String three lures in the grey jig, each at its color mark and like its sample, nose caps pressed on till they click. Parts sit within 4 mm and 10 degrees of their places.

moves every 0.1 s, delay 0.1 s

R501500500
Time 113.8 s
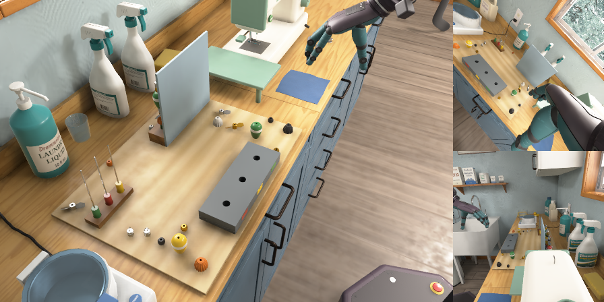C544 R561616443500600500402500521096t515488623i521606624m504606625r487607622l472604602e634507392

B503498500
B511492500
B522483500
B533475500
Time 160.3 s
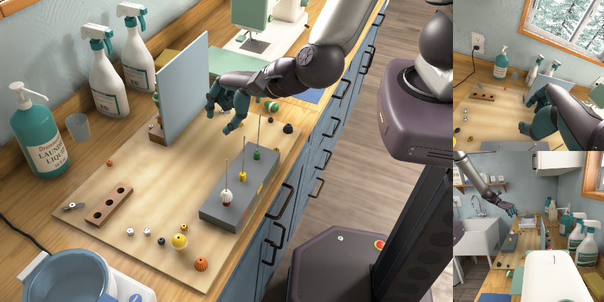C544 R491620407465593492427479565019t515523625i515571626m506543574r491540565l479539560e576512428

R453473558503473500500
R452474559503473500500
R451473560502473501500
R451474560502473501500
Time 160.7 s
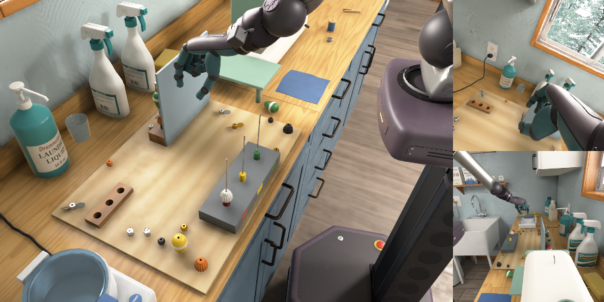C544 R475612423468594485412477541019t515523625i515571626m506543574r491540565l479539560e581510435

R452475560502473500500
R454477559502473500500e481516542
R456481557502473500500
R459485555502473501500
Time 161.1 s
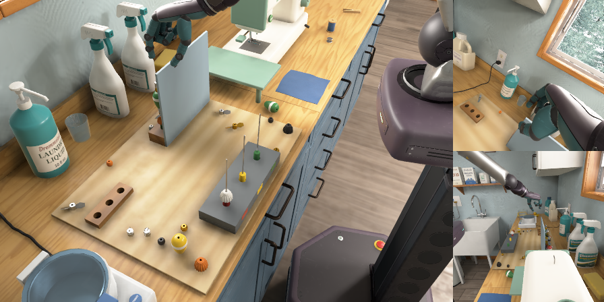C544 R463606438473594480404477518019t515523625i515571626m506543574r491540565l479539560e576514445

R464491552503473501500
R469497549504473500500
R475506545504474500500
R481513541505474500500
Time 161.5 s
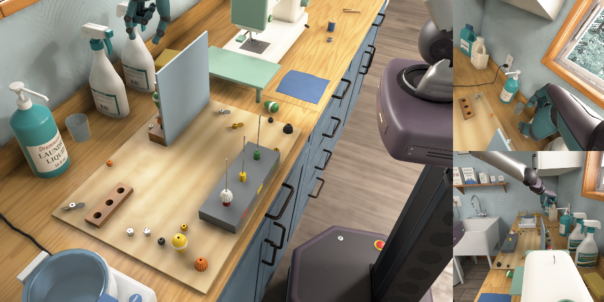C544 R452604453480595477403477489019t515523625i515571626m506543574r491540565l479539560e567523458

R488523536505474500500
R494530533506474500500
R501539528507474500500
R508546524507475500500
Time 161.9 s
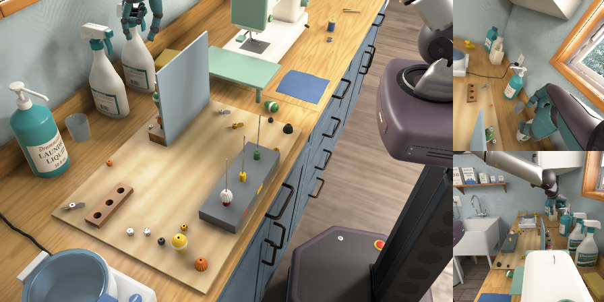C544 R449614465487597478411479459019t515523625i515571626m506543574r491540565l479539560e559535469

R514554520508475501500
R518560518508475501500
R521564519508475502500
R521566520507475502500
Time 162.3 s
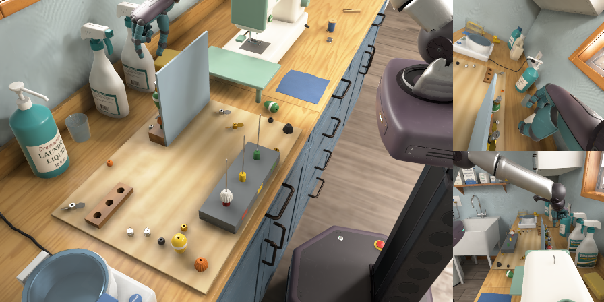C544 R454632471491598484426483435019t515523625i515571626m506543574r491540565l479539560e554547477

R520564526504477501500
R516560532501480500500
R508550540495486498500
R502539545491492495500
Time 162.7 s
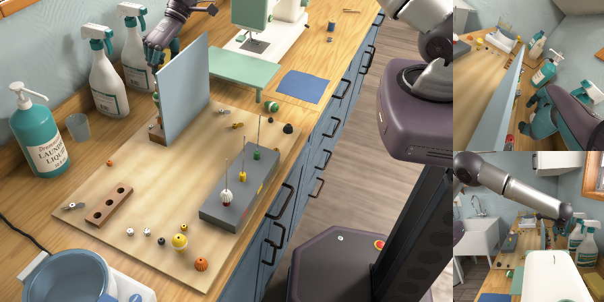C544 R458650481494598482440483422019t515523625i515571626m506543574r491540565l479539560e550563484

R499530538490497494500
R499525526492500495500
R500517513
hold
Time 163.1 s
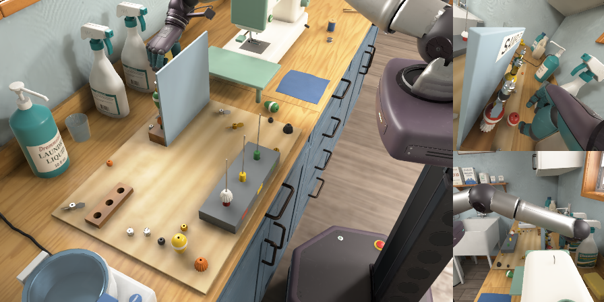C544 R458658489500597474440479423019t515523625i515571626m506543574r491540565l479539560e545583486

hold
hold
hold
hold
hold
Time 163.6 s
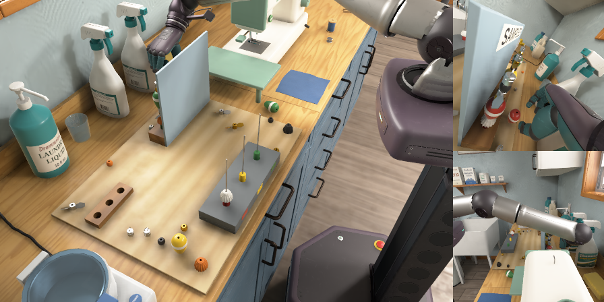C544 R458658489500597474440479423019t515523625i515571626m506543574r491540565l479539560e544585486

hold
hold
R501499498
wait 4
R502505496t500497500i500502500
R503512492
R504520489i500502500
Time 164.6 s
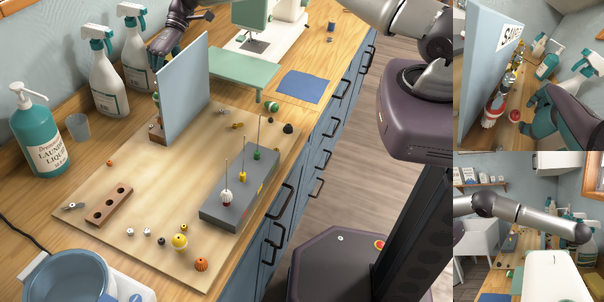C544 R458659488500597474440479423021t515521625i515572626m506543574r491540565l479539560e544585486

R504526487
R503527489
R503525491
R502517494
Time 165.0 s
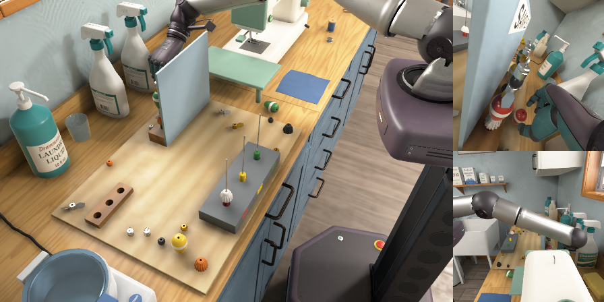C544 R458667485500597474440479423023t515520625i515574626m506544574r491540565l479539560e544587486

hold
hold
hold
hold
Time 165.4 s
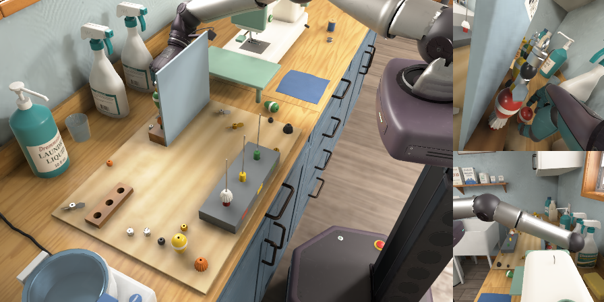C544 R459670484500597474440479423023t515520625i515574626m506544574r491540565l479539560e544588486

Rt500506500i500494500
hold
Rt500506500i500494500
Rt500502500
Rt500504499i500494499m500500499l500500499
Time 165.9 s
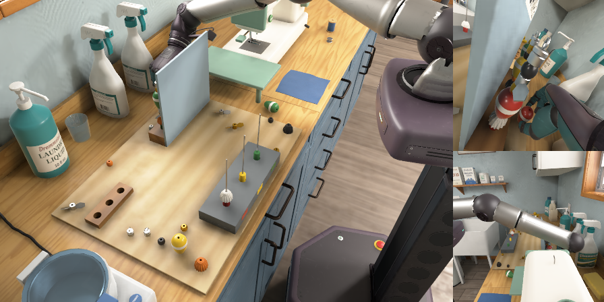C544 R459670484500597474440479423017t515524625i515569626m506544574r491540565l479539560e544588486

Rt500507498i500492498m500500497r500501498l500500497
R501498499r500500497
R501492499t501509498i501492498m500500497l500500497
R502483500m500500497r499500497l500500498
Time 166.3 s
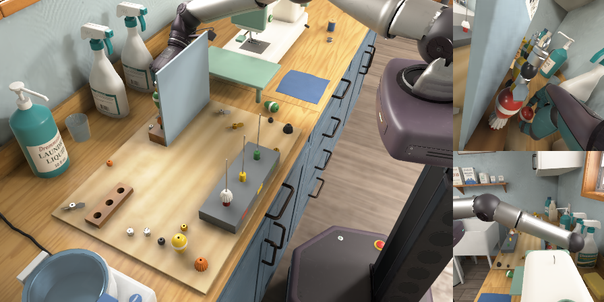C544 R459670484500597474440479423016t515525624i515567625m506544572r491540563l479539557e544588486

R505467501498501502500t501508499m500500497r499500497l500501498
R507451502497502504500m500500497l500501498
R508438499496506504500m500500497r500501498e522447509
R507430494496509504500e523438504
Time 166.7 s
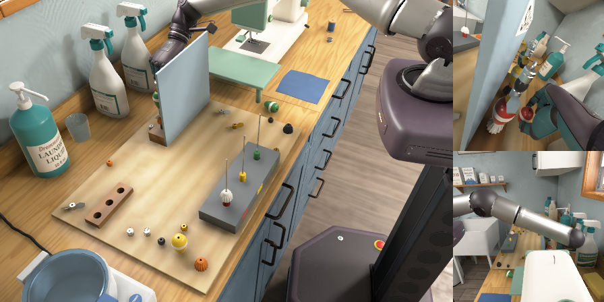C544 R459660485497596472439476424015t515525625i515567625m506544568r490540560l478540554e548578488

R503428486496513502500
R499428478497515500500
R495429471498518498500m500501499r500501499l500501499
R492431466499519497500
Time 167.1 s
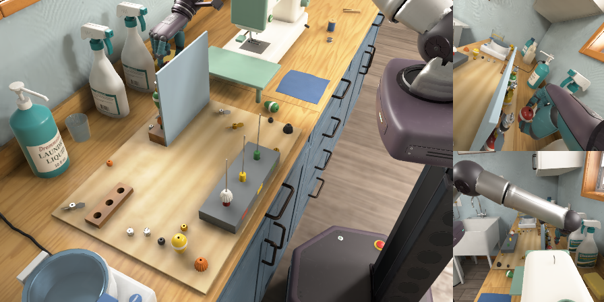C544 R459636479491595470429473435016t515525625i515567625m506544566r490541559l478541553e555557486

R493433462500521496500
R496437456500522496500
R503444450499523495500
R511452443498524495500
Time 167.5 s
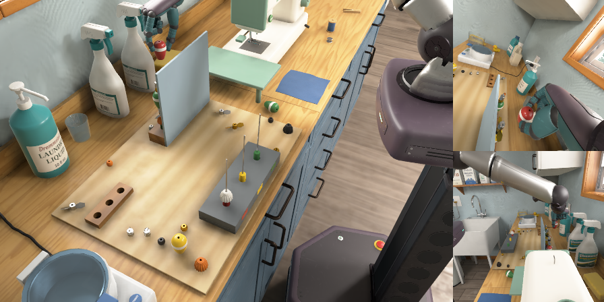C544 R457619469489595471417475450016t515525625i515567625m506545565r490541558l478541553e562538476

R521464438497524495500
R529476436497523495500
R536488435496521495500
R541497436496520496500
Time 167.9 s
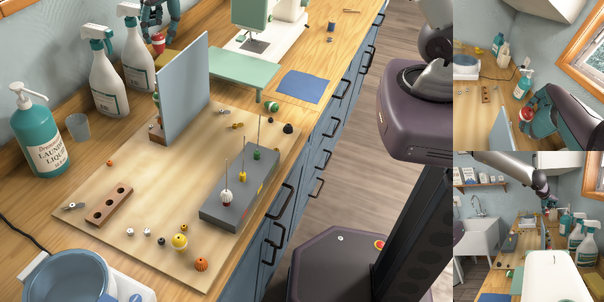C544 R463608451487595472406479473016t515525625i515567625m506545565r490541558l478541553e572522462

R543504437496519497500
R545508439497518497500
R545511440498517498500
R545514442500517498500
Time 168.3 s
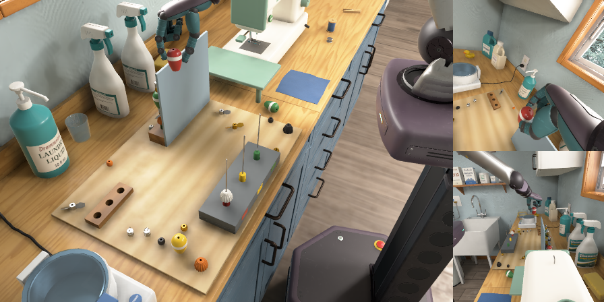C544 R475609432484594470402482493016t515525625i515567625m506545565r490541558l478541553e582514452

R545517443502517499500
R545519445504517499500e507501510
R544521446506517500500e494503506
R542522448508517501500e481504495
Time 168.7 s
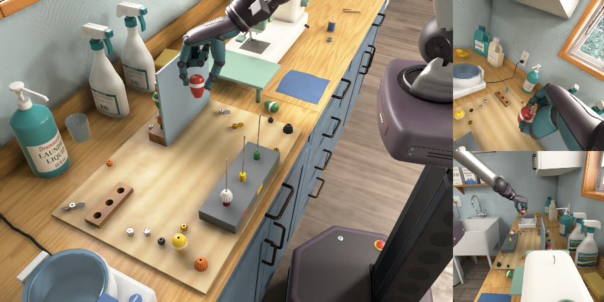C544 R489615412480595476402483513016t515525625i515567625m506545565r490541558l478541553e586513453

R538523450509516501500
R533523453509515501500
R524520461507511500500
R516516471505507500500
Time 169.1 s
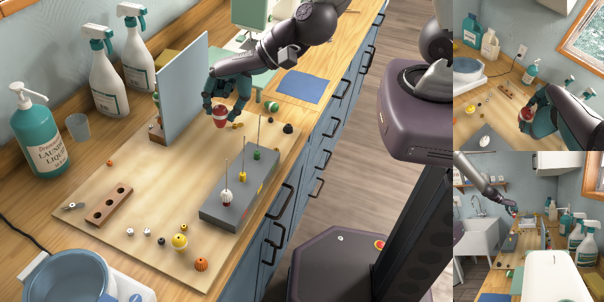C544 R498621399476596487405480526016t515525625i515567625m506545565r490541558l478541553e576515449

R508510482503504500500
R504505491
hold
hold
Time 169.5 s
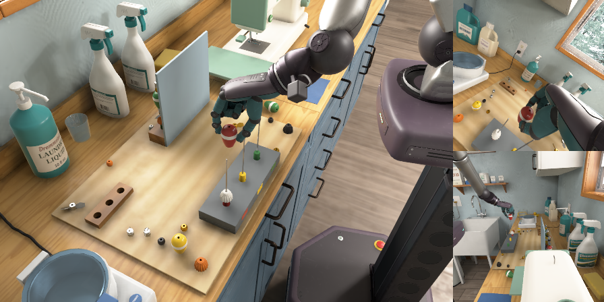C544 R501624393476597491407479529016t515525625i515567625m506545565r490541558l478541553e570517446

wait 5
R502500502
hold
hold
hold
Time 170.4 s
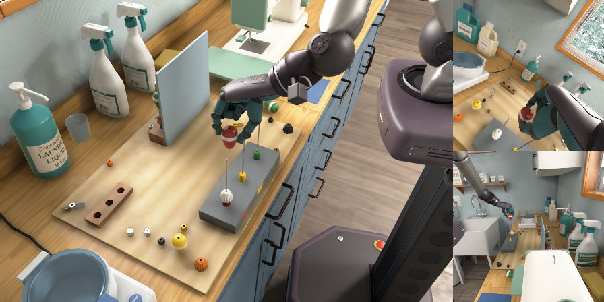C544 R501625393476597491407479529016t515525625i515567625m506545565r490541558l478541553e570517446

hold
R500500495
R499501489
R498502483
R498503482
R498504486
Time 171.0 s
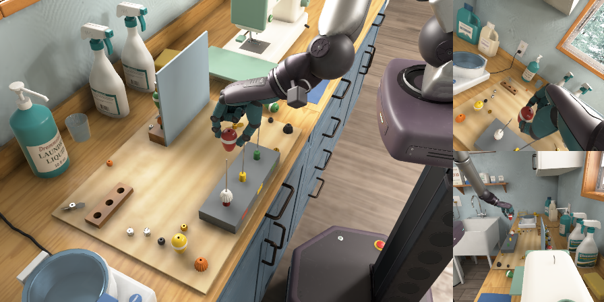C544 R500625389476597491407480529016t515525625i515567625m506545565r490541558l478541553e566519445

R500505492
R501506497
R501508500
R501511501
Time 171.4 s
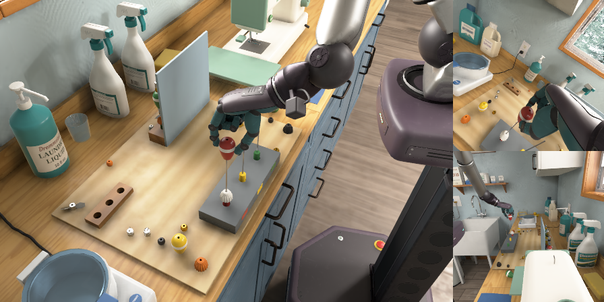C544 R500627387476597491407479529016t515525625i515567625m506545565r490541558l478541553e562521444

R502517501
R502529501e470522500
R502540501e460531499
R501549501e454539497
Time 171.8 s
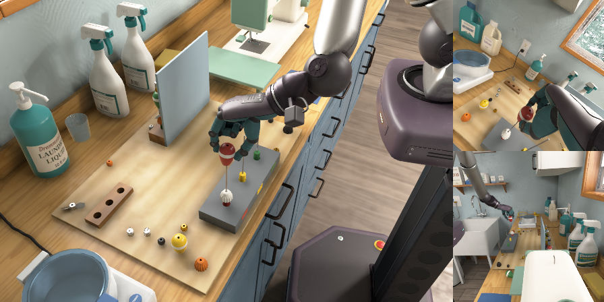C544 R500635387476597491407480529015t515525625i515567625m506545565r490541558l478541553e555526444

R501551501e455542495
R502544500
R502534500
R502520500
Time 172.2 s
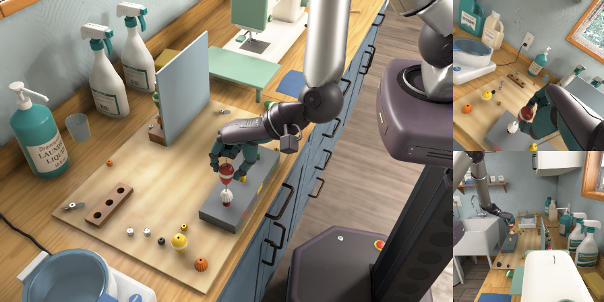C544 R500649387476597491407480529015t515525625i515567625m506545565r490541558l478541553e543537442

hold
hold
hold
hold
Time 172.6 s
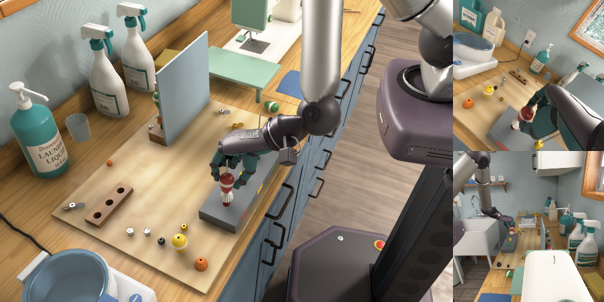C544 R500652387476597491407479529015t515525625i515567625m506545565r490541558l478541553e541539442

Rt501506498i500495499
R502498501t500502500i500498500
R503493501t500499500i500501500
R504484502500501500500t500497500i500503500
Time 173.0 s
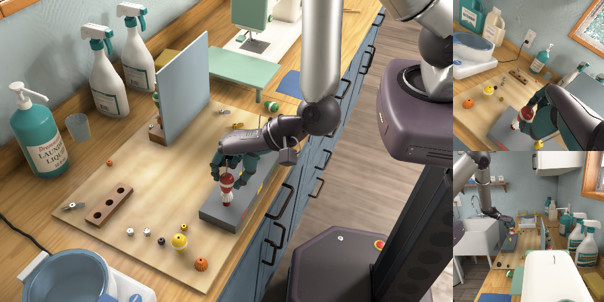C544 R500651387476597491407479529017t515524625i515568626m506545565r490541558l478541553e541539442

R504469505500502499500t500495500i500505500
R504455509499504498500t500495500i500505500m500499503r500499503l501499502
R502445511499506498500t500497500m500500506r500499504l501498503e550456511
R499443511498508497500m500500506r500499504l500499502e552459509
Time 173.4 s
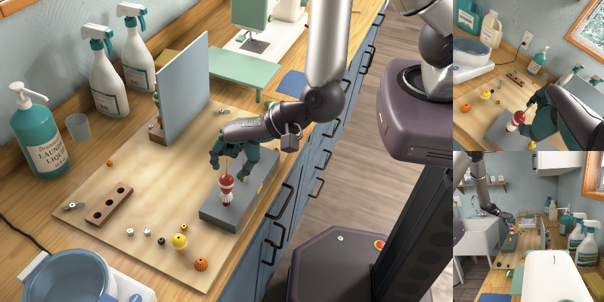C544 R501640389477597492407481533024t515519625i515573626m506544569r490540561l479540555e551529443

R490451501498510496500m500500505r500500504l500500502e536473503
R479464488497511495500t500501500r500500502l500500502
R467482472497511495500r500500502
R459499460497511495500m500500501r500500502l500500502
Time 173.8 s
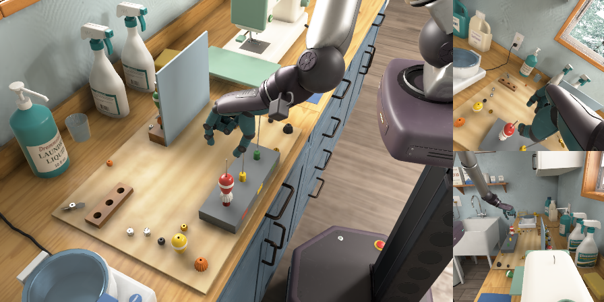C544 R496628387480598492411486543024t515520625i515574626m506544573r490540564l478540557e558524443

R456514455497511495500
R456526455497512495500
R464539465496512496500l501500501
R473550478496513496500
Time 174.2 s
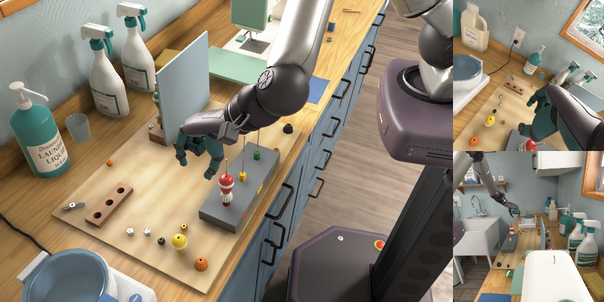C544 R482634374485598490416492554024t515520625i515574626m506544574r490540566l478540559e543536434

R486558496496512497500l500499501
R496562510497511497500
R503561518497509497500e477536499
R506557519497507498500e480534501
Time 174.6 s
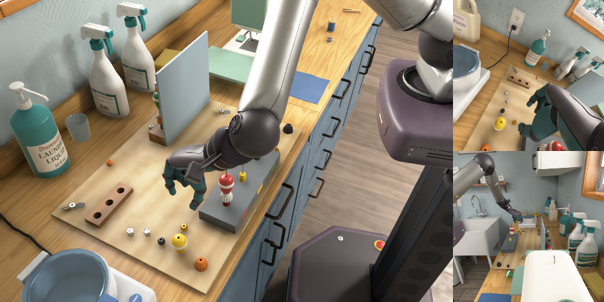C544 R479654374488599488424498564024t515520625i515574626m506544574r490540566l478539560e534548429

R505546514498505499500e484529501
R503535508
R502521504
R502510502500501500500
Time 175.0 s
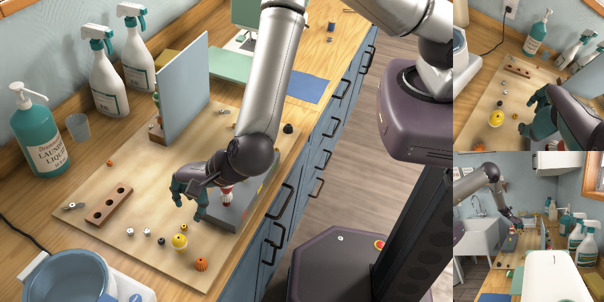C544 R480665377488598487426499567024t515520625i515574626m506544574r490540566l478539560e530556429

hold
R501500501
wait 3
R499503499t500506500i500494500
R497507498
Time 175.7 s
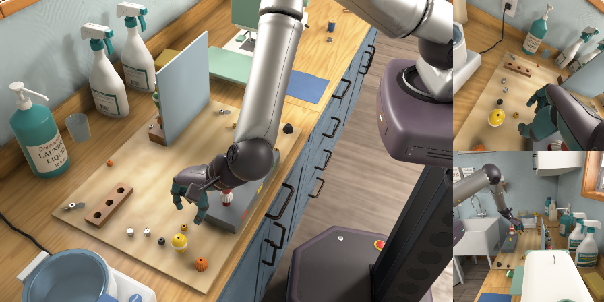C544 R480666377488598488426499567022t515521625i515573626m506544574r490540566l478539560e529556429

R495515496t500506500i500494500
R494520495499500500500t500503499i500496499
R495521496t501507498i501492498m500500498r500500498l501501498
R497518497t500502499i500497499m500500501r500500499l501500500
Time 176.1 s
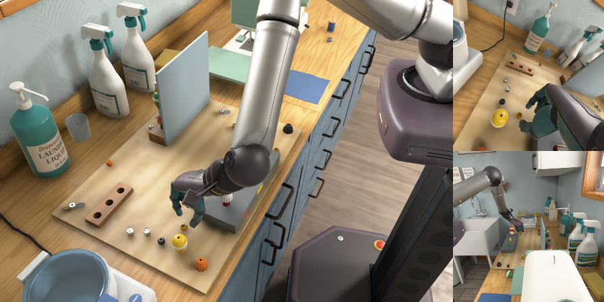C544 R478671376488598487426500567011t515528624i516565625m506544573r490540566l479539559e527561427

R498511498t500504499i500495499m500500498r500500498l500500498
R500506499500500500500m500500497r500500497l500500497
hold
Rt500496501i500504501m500500503r500500502l500500502
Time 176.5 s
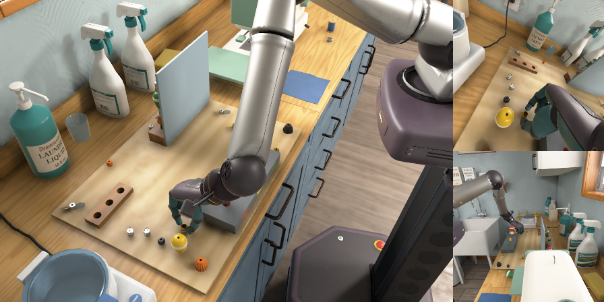C544 R477674375488598487426500567005t515532623i516561624m507544571r490540563l479539557e526563426

R501499501m500500502r500500502
Ri499504501m500500502r500500502l500500502
Rt500503501i500498501m500500501r500500502l500500501
hold
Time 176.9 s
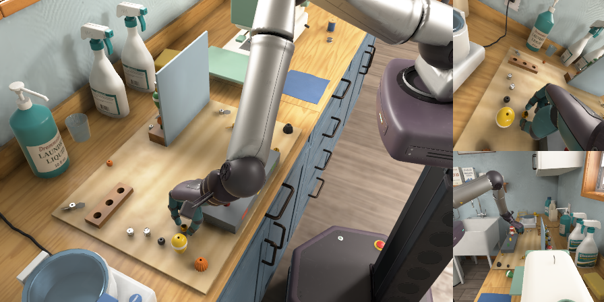C544 R477674375488598487426500567011t515528624i515565625m507544573r490540565l478539559e526563426

Rt499505500i500495500
Rt499505500i500494500
Rt500505500i501494500
Rt500501499i500498499
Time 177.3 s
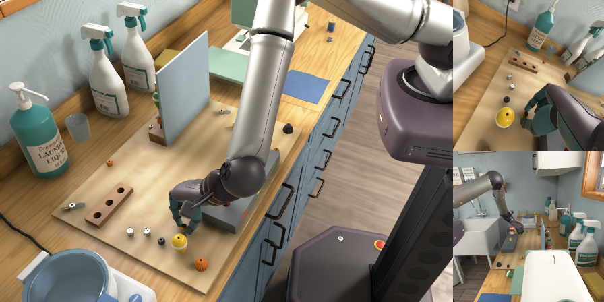C544 R477674375488598487426500567004t515533625i516560626m507543574r490540566l478539559e526563426

Rt501506498i501494498m500500499r500500498l501500499
Rm500500497r500500497l501500497
R501498501t501507498i501494498
R501492501m500500497r500500497l500500497
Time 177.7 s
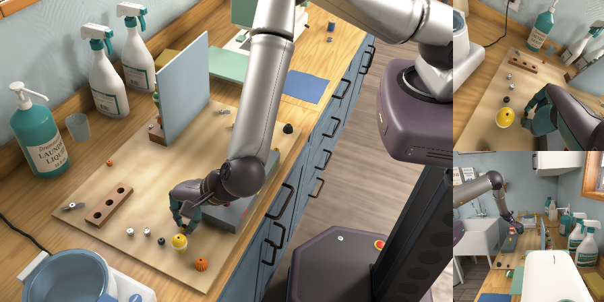C544 R477674375488598487426500567003t515533624i516559626m507544571r490540564l479539557e526563426

R500484501m500500497r500500497
R499469502m500500497r500500497l500501498
R498454504
R498441507m500500498r499501498l500501499
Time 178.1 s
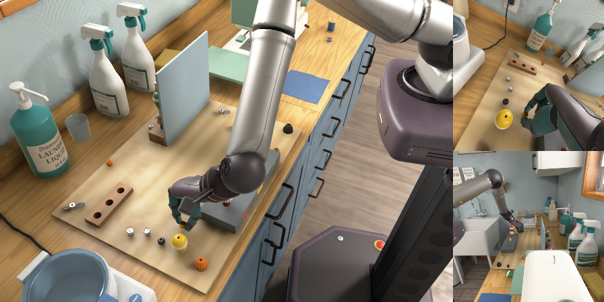C544 R476667375488598487426500567003t515534624i516559625m507544568r491540561l479540555e528558428

R500434512
R507432518
R516434525e533454530
R527439530
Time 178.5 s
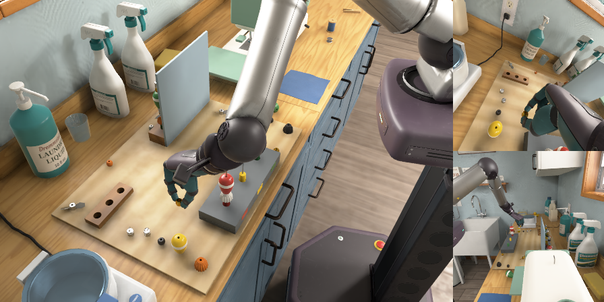C544 R477650379488598487426500567003t515534624i516559625m507544567r490541559l478541554e536545434

R536445533
R545453533
R552461529
R554472522
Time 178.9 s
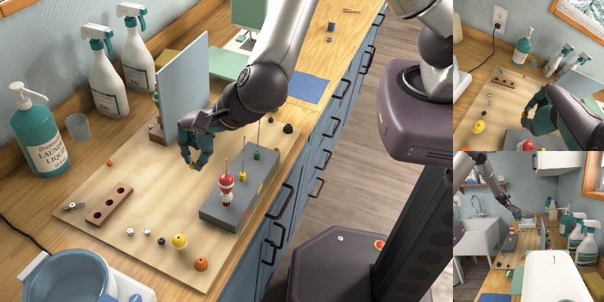C544 R489632389488598487426500567003t515534624i516559625m507544567r490541559l478541554e550530443

R550483513
R536494505
R522501498
R510503497
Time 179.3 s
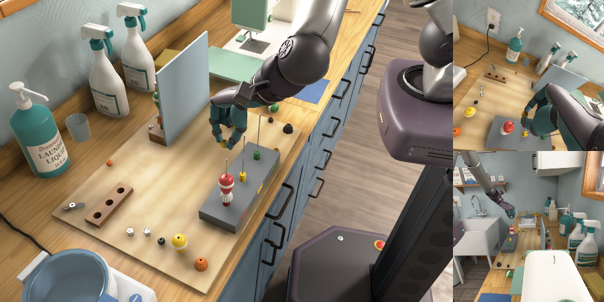C544 R501628392488598487426500567003t515534624i516559625m507544567r490541559l478541554e559523445

hold
hold
hold
hold
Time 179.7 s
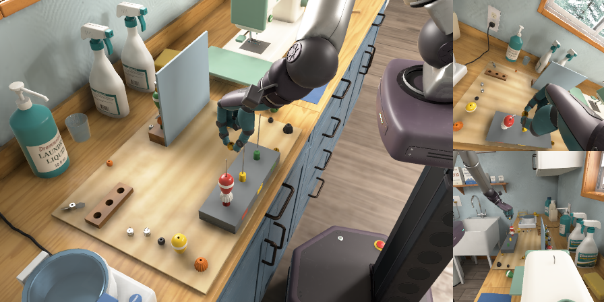C544 R502629391488598487426500567003t515534624i516559625m507544567r490541559l478541554e559523444

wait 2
R499501497
R497502493
R495503490
R495503489
R496504492
